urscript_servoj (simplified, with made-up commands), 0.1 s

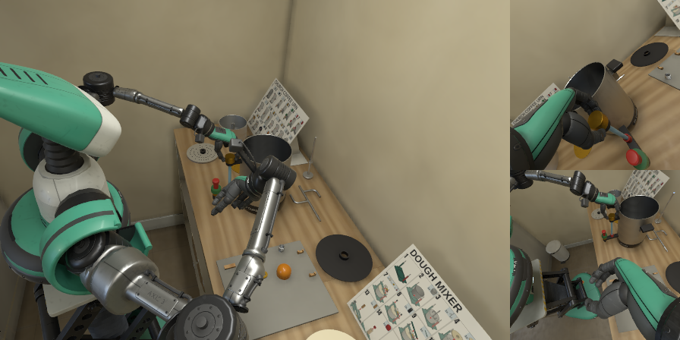R joints 119 72 -99 115 137 -84 14, 307 -170 412, -68 17 -71, 58 72 -38, 29, tips 15 25 124, 24 69 125, 6 69 125, -10 40 66, -21 39 60. L joints 98 62 -101 114 58 -46 45, 534 168 255, 15 -5 -99, -92 35 -16, 30, tips 16 -24 124, 24 -69 126, 6 -69 125, -9 -40 61, -20 -39 54. Torso joints 323. Base. Camera 34 -704 1034, 45 63 -64, 84 -54 6
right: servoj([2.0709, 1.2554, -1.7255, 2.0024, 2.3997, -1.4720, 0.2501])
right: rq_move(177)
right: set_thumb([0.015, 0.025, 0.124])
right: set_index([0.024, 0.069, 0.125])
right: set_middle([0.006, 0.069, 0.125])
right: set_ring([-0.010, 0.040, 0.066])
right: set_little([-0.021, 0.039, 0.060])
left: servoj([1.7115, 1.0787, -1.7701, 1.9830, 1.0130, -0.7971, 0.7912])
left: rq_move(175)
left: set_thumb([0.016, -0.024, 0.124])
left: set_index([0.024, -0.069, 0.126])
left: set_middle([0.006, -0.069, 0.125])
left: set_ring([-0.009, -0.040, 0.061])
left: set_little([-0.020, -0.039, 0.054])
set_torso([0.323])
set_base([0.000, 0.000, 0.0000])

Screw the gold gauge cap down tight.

right: servoj([2.0721, 1.2543, -1.7248, 2.0022, 2.3996, -1.4731, 0.2513])
right: rq_move(176)
right: set_thumb([0.015, 0.024, 0.124])
right: set_index([0.024, 0.068, 0.125])
right: set_middle([0.006, 0.070, 0.125])
left: servoj([1.7457, 1.0978, -1.8155, 1.8678, 1.4840, -0.6179, 0.1400])
left: rq_move(214)
left: set_thumb([0.016, -0.040, 0.120])
left: set_index([0.022, -0.059, 0.123])
left: set_middle([0.006, -0.062, 0.123])
left: set_ring([-0.010, -0.040, 0.058])
left: set_little([-0.021, -0.039, 0.052])
set_base([0.000, 0.000, 0.0004])
